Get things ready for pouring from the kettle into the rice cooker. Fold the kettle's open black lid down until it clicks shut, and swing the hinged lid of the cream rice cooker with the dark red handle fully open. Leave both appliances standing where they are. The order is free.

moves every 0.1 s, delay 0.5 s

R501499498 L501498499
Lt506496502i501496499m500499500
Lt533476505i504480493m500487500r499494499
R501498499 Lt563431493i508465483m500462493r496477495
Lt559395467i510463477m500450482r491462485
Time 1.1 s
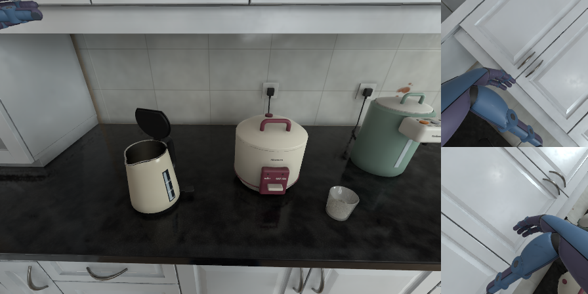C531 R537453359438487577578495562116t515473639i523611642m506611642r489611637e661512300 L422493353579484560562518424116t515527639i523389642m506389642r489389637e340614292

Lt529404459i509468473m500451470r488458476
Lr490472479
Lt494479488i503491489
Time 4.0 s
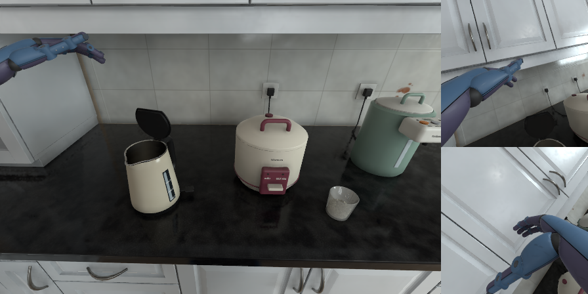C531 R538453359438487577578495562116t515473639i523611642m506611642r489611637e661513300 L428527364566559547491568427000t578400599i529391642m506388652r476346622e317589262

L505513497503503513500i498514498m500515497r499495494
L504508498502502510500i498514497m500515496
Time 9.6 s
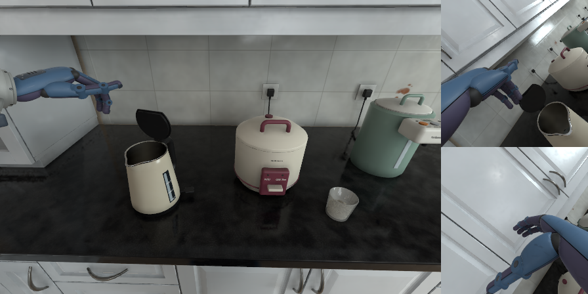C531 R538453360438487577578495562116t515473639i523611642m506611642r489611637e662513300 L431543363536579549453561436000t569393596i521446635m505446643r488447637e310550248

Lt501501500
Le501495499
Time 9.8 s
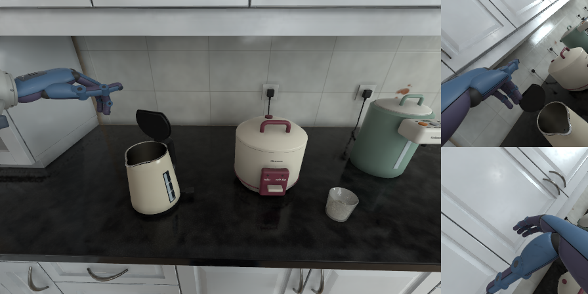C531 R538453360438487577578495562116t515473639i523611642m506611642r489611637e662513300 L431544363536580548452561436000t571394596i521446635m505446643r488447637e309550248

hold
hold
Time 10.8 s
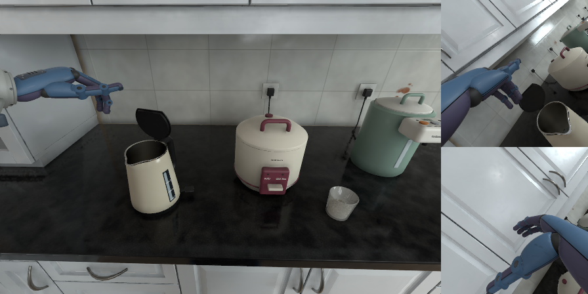C531 R538453360438487577578495562116t515473639i523611642m506611642r489611637e662512300 L431543363536580549452561436000t574396597i521446635m505445644r488447637e310546246

hold
hold
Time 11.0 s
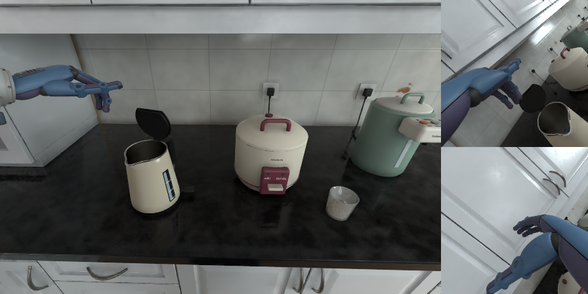C531 R538453359438487577578495562116t515473639i523611642m506611642r489611637e662512300 L431543363536580549452561436000t574396597i521446635m505445644r488447637e310545246

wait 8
L509499509
L518500519
L526500528
L530501533
L531500535e517465543
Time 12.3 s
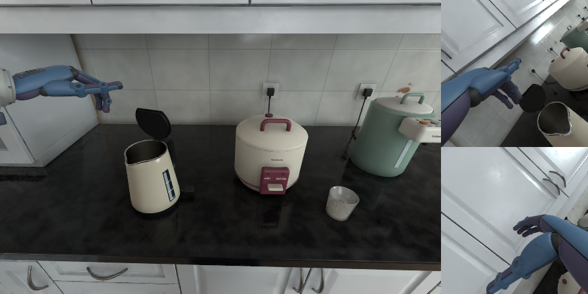C531 R538453359438487577578495562116t515473639i523611642m506611642r489611637e662512300 L431543363536580549452561436000t575396597i521446635m505445644r488447637e310545246

L529500535e519468542
L524499534e519475539
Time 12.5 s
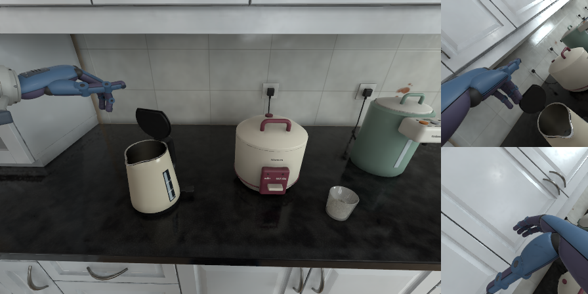C531 R538453359438487577578495562116t515473639i523611642m506611642r489611637e662512300 L433543365536580549453561436000t575396597i521446635m505445644r488448637e310544248

L519499533e518483536
L515501532e516488532
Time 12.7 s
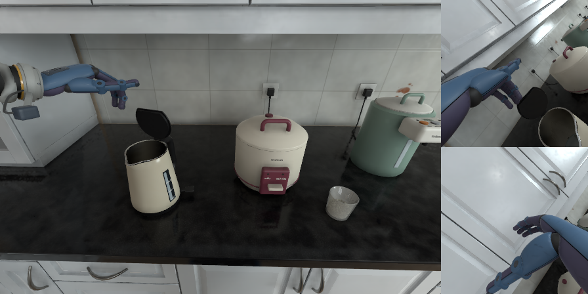C531 R538453360438487577578495562116t515473639i523611642m506611642r489611637e662512300 L438543372536580548452560436000t575396597i521446635m505445644r488448637e312537254

L511505529e514492527
L508513520e509499520
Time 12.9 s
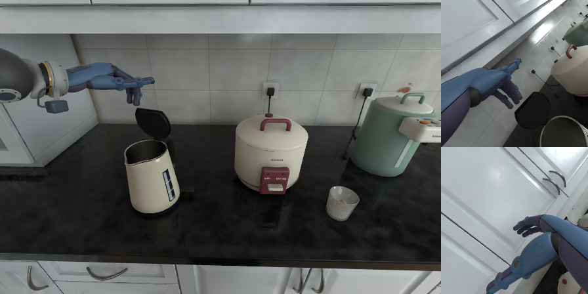C531 R538453359438487577578495562116t515473639i523611642m506611642r489611637e661512299 L444544379536580548452560436000t575396597i521446635m505445644r488447637e315529263

L504520509e503509513
L499519496e497515503
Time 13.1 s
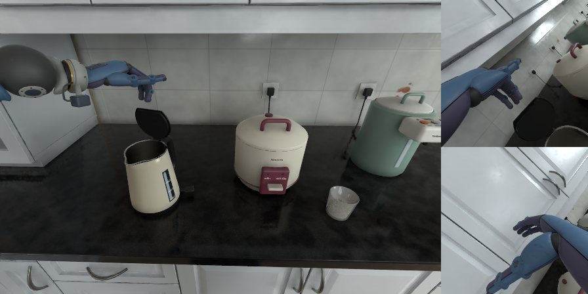C531 R537453359438487577578495562116t515473639i523611642m506611642r489611637e661512300 L449544387536580548452560436000t575396597i521446635m505445644r488448637e319524271

L495516484e492517493
L492509475e488516484
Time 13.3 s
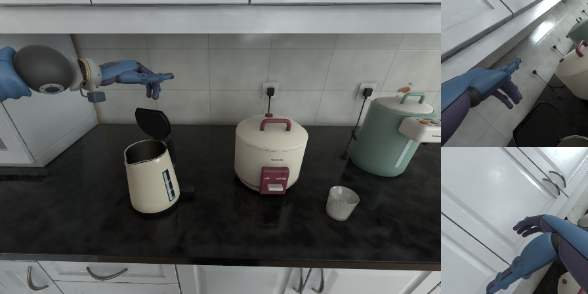C531 R538453359438487577578495562116t515473639i523611642m506611642r489611637e661512300 L452545394536580548452560436000t575396597i521446635m505445644r488447637e322521278

L490503470e488513479
L490502467e487514476
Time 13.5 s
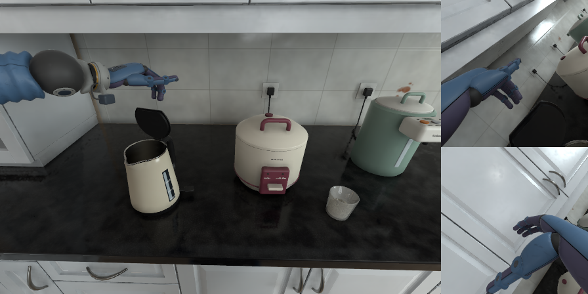C531 R538453359438487577578495562116t515473639i523611642m506611642r489611637e661512299 L453549397536580548452560436000t575396597i521446635m505445644r488448637e325520282

L490505466500500500500e487515474
L491510469
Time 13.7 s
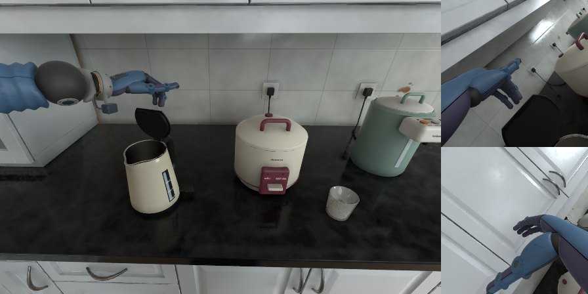C531 R538453359438487577578495562116t515473639i523611642m506611642r489611637e661512299 L452553396536580548452560436000t575396597i521446635m505445644r488448637e324522282

L492514472
L494517477
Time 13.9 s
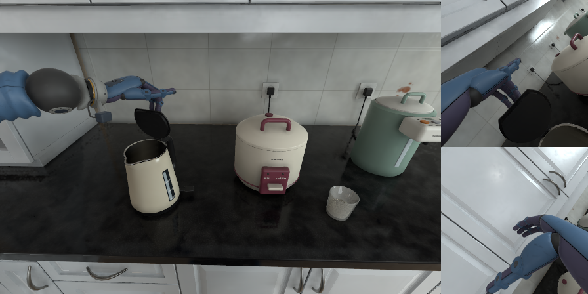C531 R537452359438487577578495562116t515473639i523611642m506611642r489611637e661512299 L451555391536579549453561436000t575396597i521446635m505444644r488448637e322526279

L495517482
L497515488
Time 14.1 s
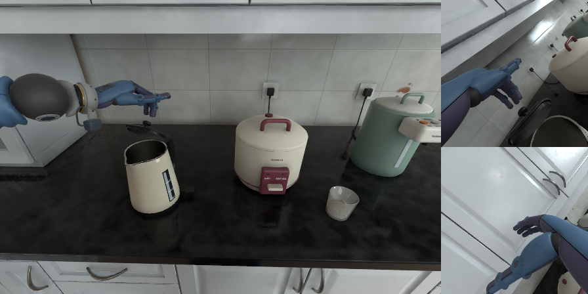C531 R537453359438487577578495562116t515473639i523611642m506611642r489611637e661512300 L449556384536579549453561436000t575396597i521446635m505445644r488448637e319529274

L499512493
L501510497
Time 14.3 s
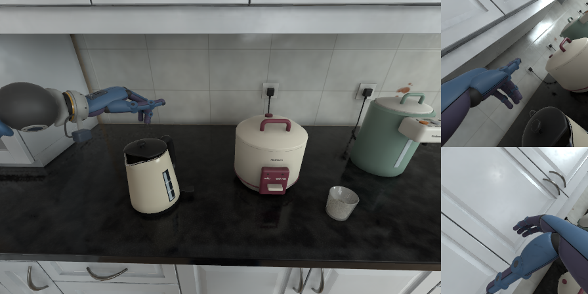C531 R537453359438487577578495562116t515473639i523611642m506611642r489611637e661512300 L446558378536579549453561436000t575396597i521446635m505445644r488448637e316533268

L501510499
L501510499
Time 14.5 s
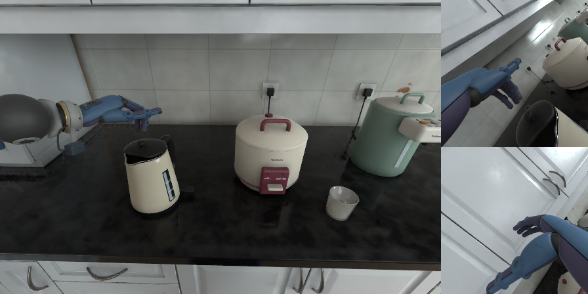C531 R537453359438487577578495562116t515473639i523611642m506611642r489611637e661512300 L445562374536579549453561436000t575396597i521446635m505445644r488448637e314537264

L501512500
L502511501
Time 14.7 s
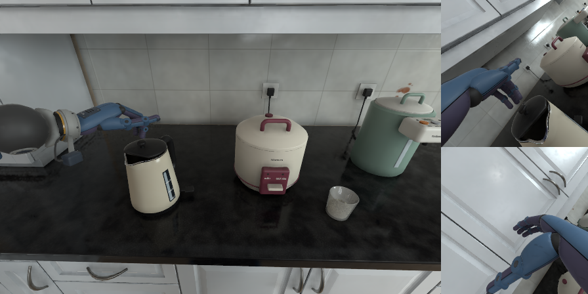C531 R537453359438487577578495562116t515473639i523611642m506611642r489611637e662512300 L444566372536579549453561436000t575396597i521446635m505445644r488448637e313540262

Lm500503501
L502508502
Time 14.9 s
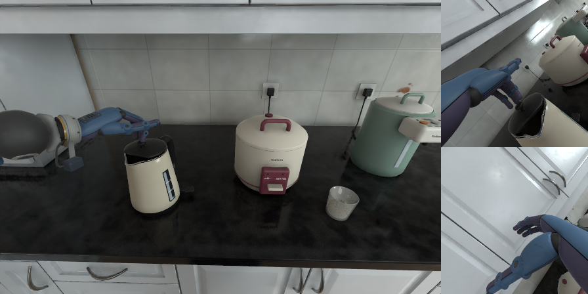C531 R537453359438487577578495562116t515473639i523611642m506611642r489611637e661512300 L444568372536579549453561436000t575396597i521446635m505444643r488448637e313541261

hold
hold
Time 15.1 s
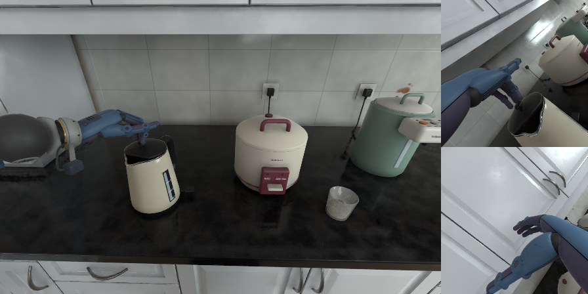C531 R537453359438487577578495562116t515473639i523611642m506611642r489611637e661512300 L444569371536579550453562437000t575396597i521446635m505442643r488448637e313542261

R501503500500500498500t500501500i500499500m500499500r500499500 L502494502i500499500r500499500
R501509501499500494500t500504502i500496500m500496500r500496500 L505480502497500501500t501501501i503481506m500487508r498480506e503485507
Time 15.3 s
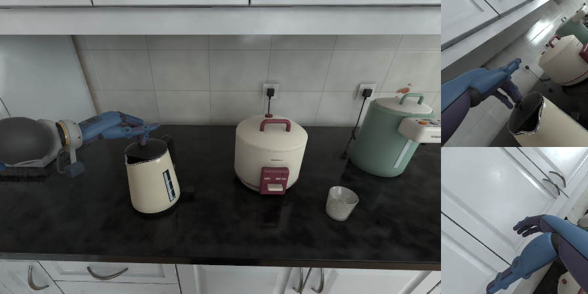C531 R538453360438487577578495562116t515473639i523611642m506611642r489611637e661512300 L444569372537578550453562437000t575396597i521446635m505441642r488448637e312543261

R502517503498500490500t500507503i500492500m500492500r500492500 L515469498496499502500t502502501i509431503m500426504r492429502e508475516
R504522503498499487500t500509502i500490500m500490500r500490500 L527465490495499503500t503502501i513404481m500394480r489401480e511466522
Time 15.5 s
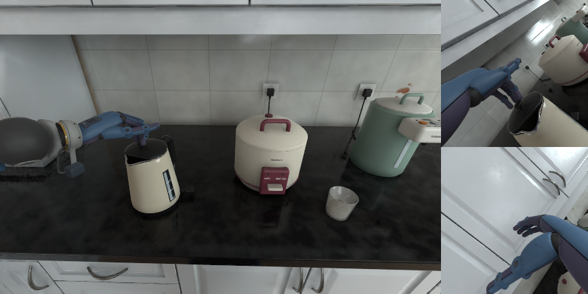C531 R538453360438487577578495562116t515473639i523611642m506611642r489611637e661512300 L444570372537578550453562438000t575396597i521446635m505441642r488448637e312543261

R505528505497499484500t500510501i500490500m500489500r500489500 L540474482494499504500t502502501i511416465m500405461r490414463e517462532
R504531506496499482500t500509503i500490500m500489500r500489500 L549485478494499504500e524459540
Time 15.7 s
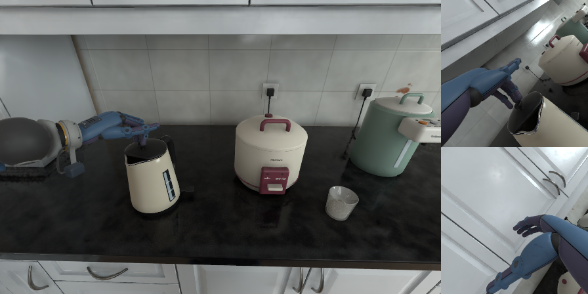C531 R538453360438487577578495562116t515473639i523611642m506611642r489611637e661512300 L444569372537578550453562437000t575396597i521446635m505441642r488447637e312543261

R502533507496500482500t500512500i500489500m500489500r500489500 L553493477494498504500i502485484m500484482r498485483e529457545
R501533508496499482500t500511500i500489500m500489500r500490500 L553495477494498504500m500496495e536456547
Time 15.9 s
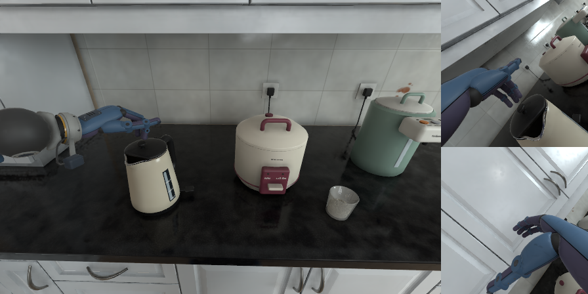C531 R537456360437492577578491562116t515476640i523608642m506608642r489609637e662513299 L445565372536580548453560436000t575397597i523435639m505434648r487435642e313540261

R500533508497499481500t500510498i500489500m500489500r500490500 L553499476493499505500r500498498e540457548
R501533508497499481500i500489500m500489500r500489500 L553505476493499505500e545459548
